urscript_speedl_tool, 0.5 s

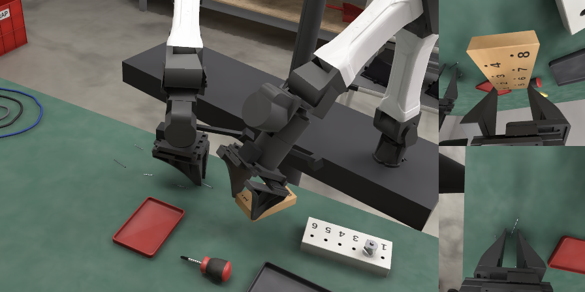R 23 678 788, 4 100 2, -28 3 -96, 22. L 108 621 657, -48 84 -26, 52 3 -85, 59. Camera 691, 6 60 80, 100 -9 0

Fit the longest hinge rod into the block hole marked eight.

speedl(in_tool([0.001, 0.007, 0.000, -0.04, 0.00, 0.02]), a=5) # right
rq_move(223) # right
speedl(in_tool([0.000, 0.000, 0.000, 0.00, 0.00, 0.00]), a=5) # left
rq_move(87) # left
